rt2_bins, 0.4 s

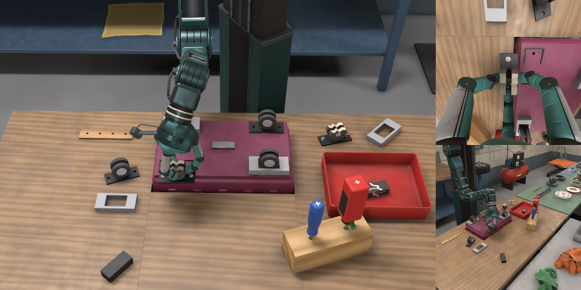R 322 332 107, 1 -1 -100, -89 -46 0, 27, tips 0 -22 152, 21 12 152, -17 10 151. Base. Camera 698 1139 1096, -36 -60 -72, -85 52 -1

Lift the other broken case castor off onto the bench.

0 149 169 83 124 127 130 234 128 128 128 128 127 128 127 128 129 128 128 128
